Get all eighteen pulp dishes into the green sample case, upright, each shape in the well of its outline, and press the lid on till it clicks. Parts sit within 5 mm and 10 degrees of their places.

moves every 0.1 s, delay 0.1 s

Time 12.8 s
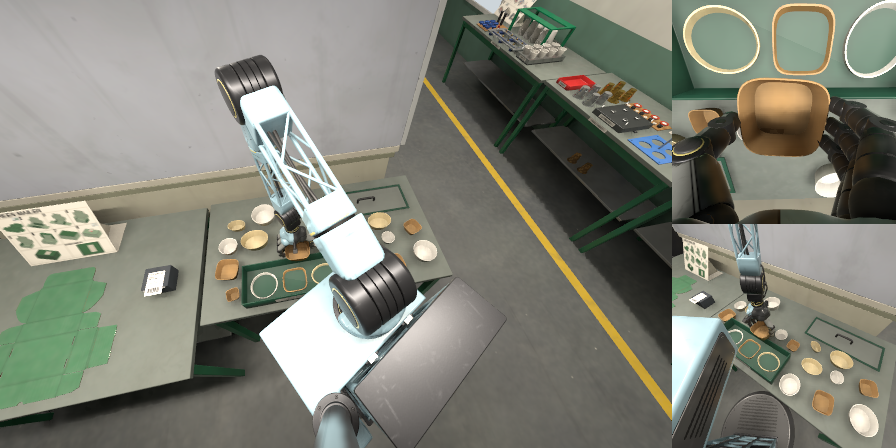C557 R454756380498600500401498486112t500429676i530563678m500565678r470563678e451571384

R491504450500497500500e466508476
R492508454500497500500e469514479
R495514467e475519486
R497517481e483521494
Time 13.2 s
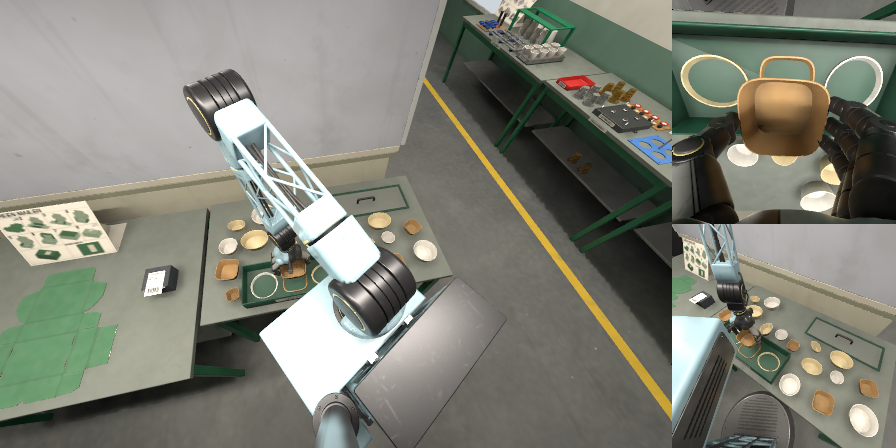C557 R450758360498600500402498482112t500429676i530563678m500565678r470563678e437575375

R499513492e492515499
Re498507500
R500500499500499500500e501501501
Re501500501
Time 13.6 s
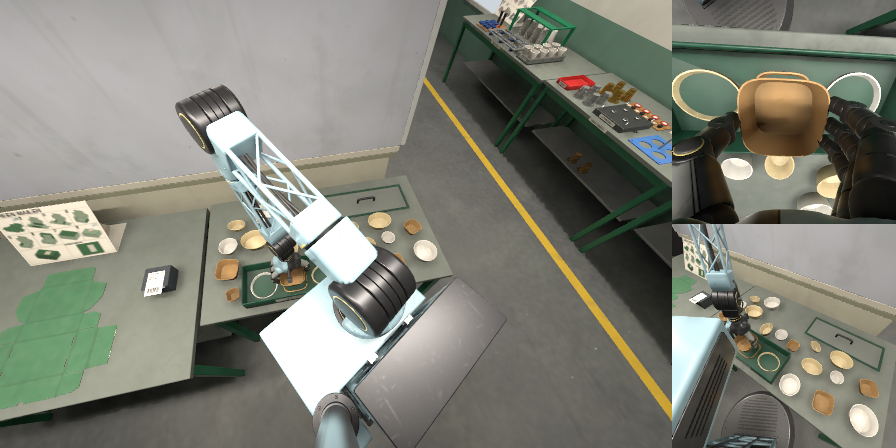C557 R449763355498600499402498481112t500429676i530563678m500565678r470563678e433580372

R500500501500500500500
hold
hold
hold
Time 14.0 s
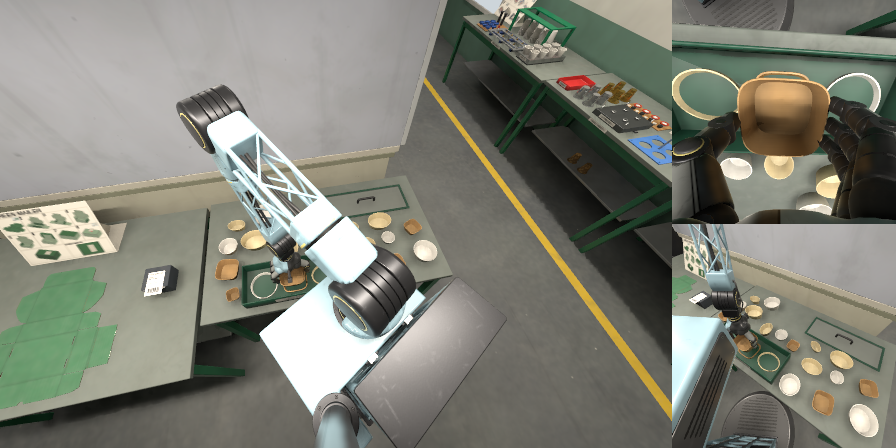C557 R449763355498600499402498481112t500429676i530563678m500565678r470563678e433580373

R500514501
R501528502
R501534502
R500530502501501500500
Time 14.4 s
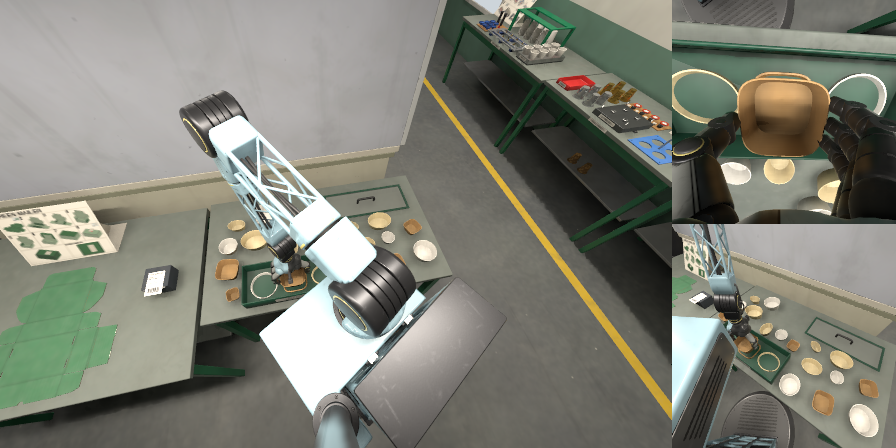C557 R449768355498600499402498481112t500429676i530563678m500565678r470563678e431586375

R500522500
R500514499
R500506500
R500502501
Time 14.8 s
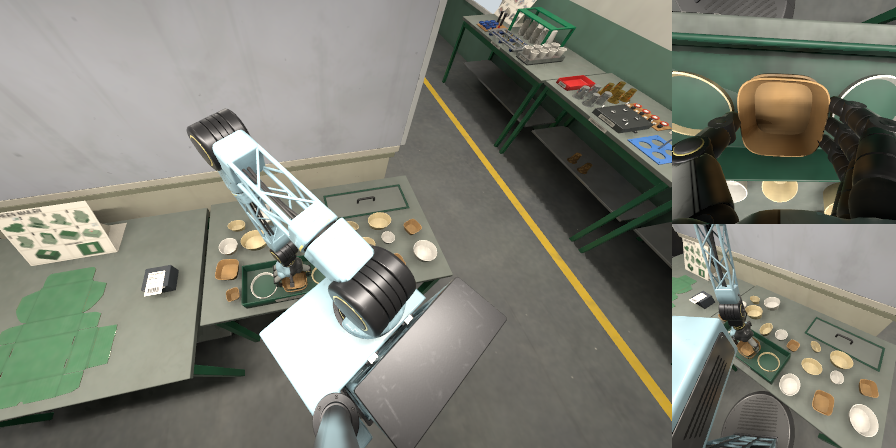C557 R449778355499600500402499482112t500429676i530563678m500565678r470563678e429596376

hold
hold
Rt500498500i500505500m500504500r500505500
Rt500497500m500505500
Rm500505499
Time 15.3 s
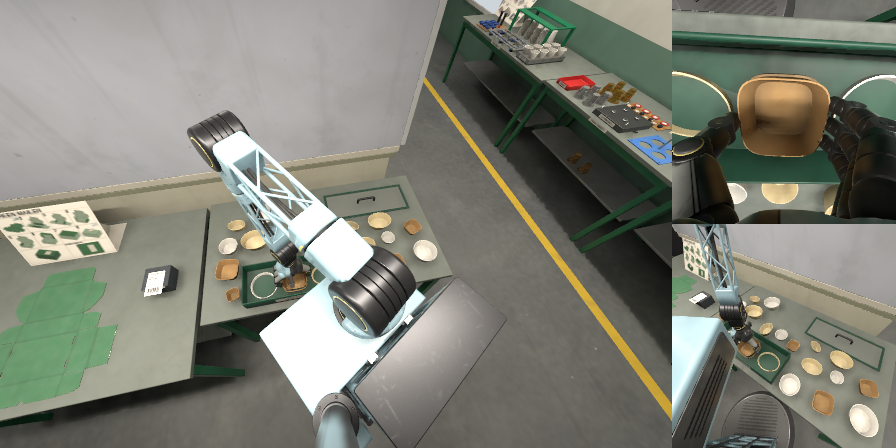C557 R449779355499600500402499482113t500429676i530564678m500565678r470563678e429597375

Rt500497500i500504500m500503500r500504500
Rm500501500
Rt500498500
Rt500498500
Rt500498500r500501500
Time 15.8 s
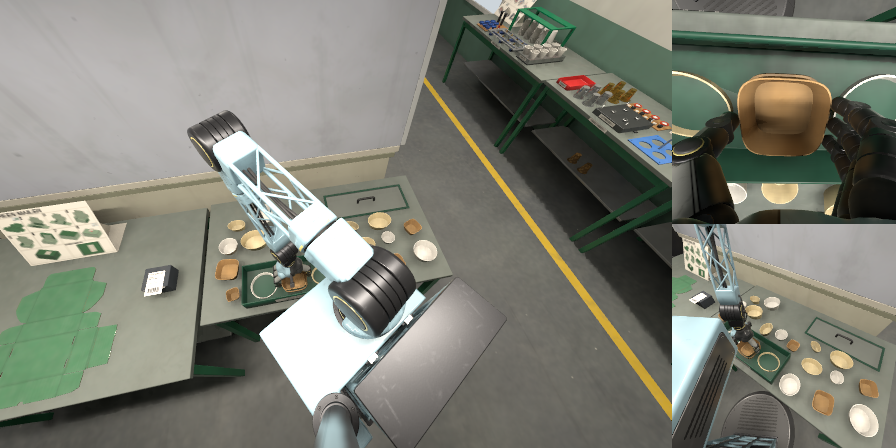C557 R449779356498600500402498482122t500426676i530570678m500570678r470569678e429597375

Rt500498500
Rt500498500
Rt500498500
Rt500498500
R500498500
R500489500
R500480500
R501478500
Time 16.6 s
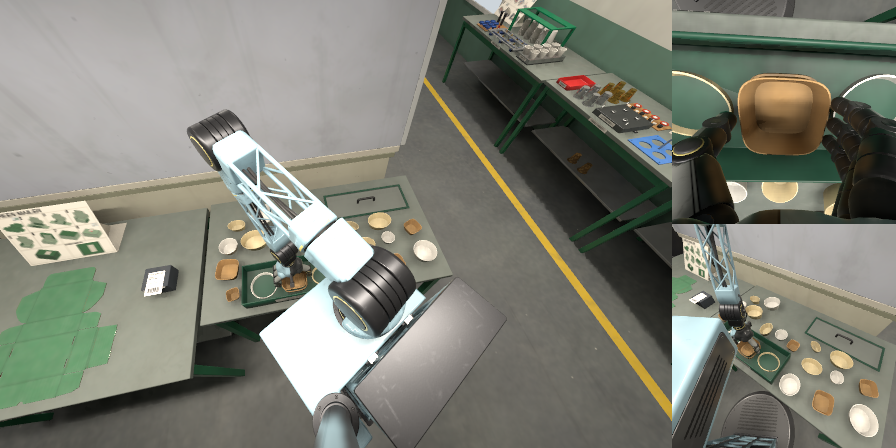C557 R449777355498600500402498482125t500422676i530570678m500570678r470570678e429595375

R501484499
R501491500
R500497500
hold
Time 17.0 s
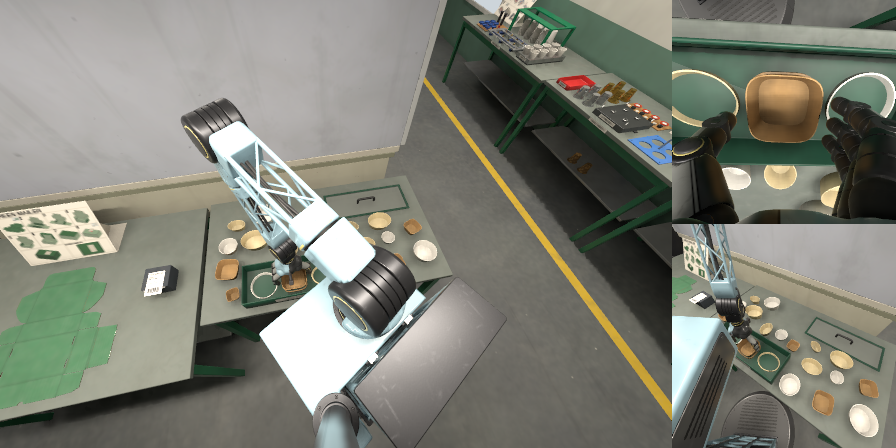C557 R449770355498600500402498482125t500422676i530570678m500570678r470570678e430588374

hold
R493489501t500506500i500499500m500499500r500499500
R485479502m500498500
R469478504500501500500t500508500i500497500m500496500r500498500
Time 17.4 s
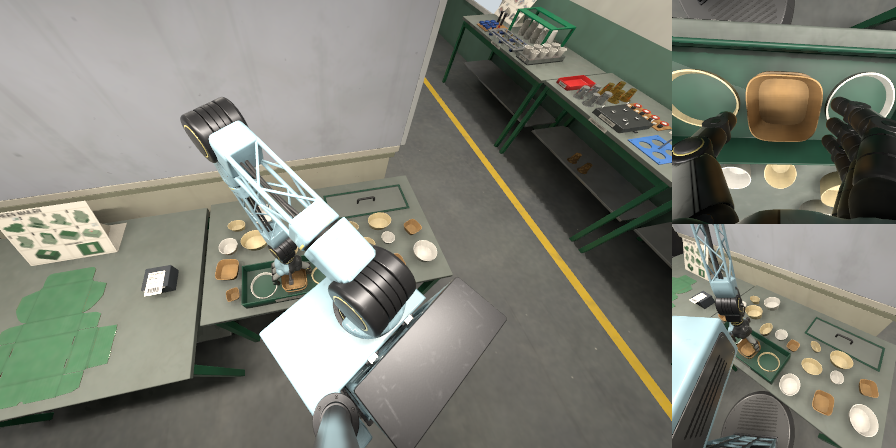C557 R449769355498600500402498482124t500423676i530570678m500570678r470570678e431587373

R456487504500502499500t500503500i500499500m500499500r500499500
R446494506499503499500i500499500m500499500
R443498506i500501500m500501500
R443499507500502500500
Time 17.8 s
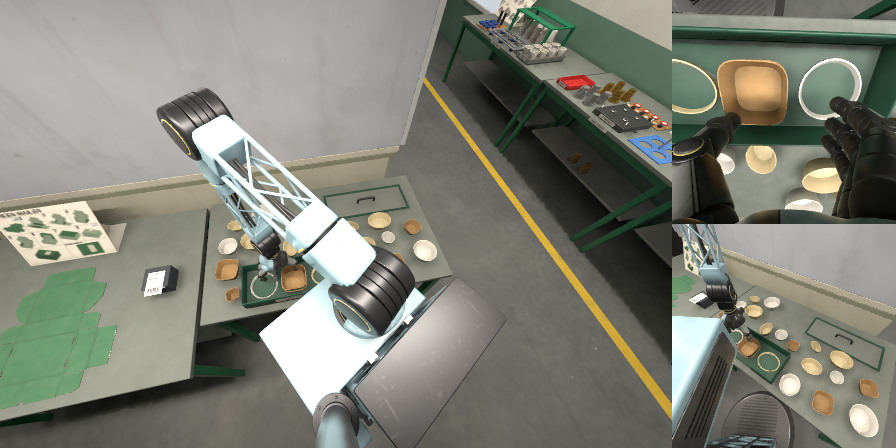C557 R433763357499600500401499484116t500428676i530568678m500568678r470569678e427578365

R444500507500503501500
R444500507500503500500m500501500
R444500507500503500500
R443499507
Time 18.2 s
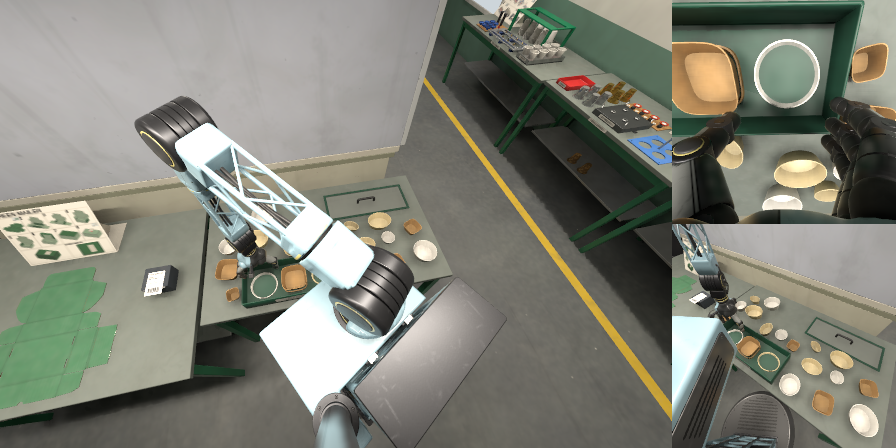C557 R410763361499600499401499488117t500428676i530569678m500568678r470569678e420578356

R444500506500502501500
R444500507500503501500
R445501507500503501500e483515478
R447504507501502501500e483518479
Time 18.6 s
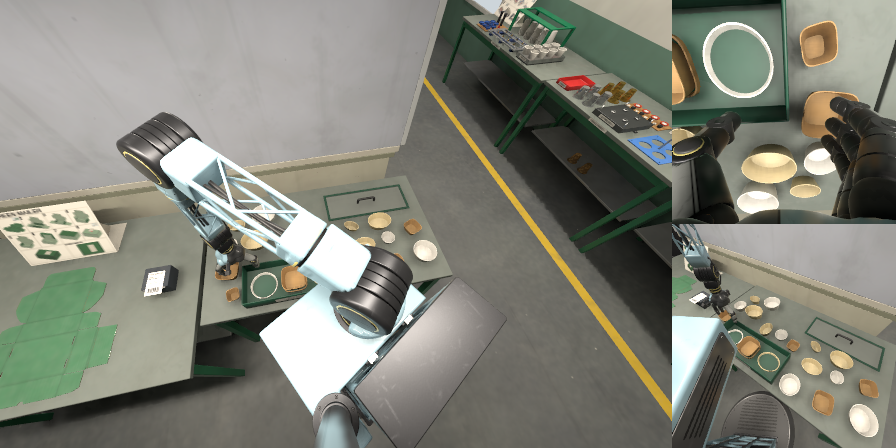C557 R387763363499600499400499492117t500428676i530569678m500569678r470569678e413582347

R453509505501502500500
R466514505
R479517503500501501500
R491512501
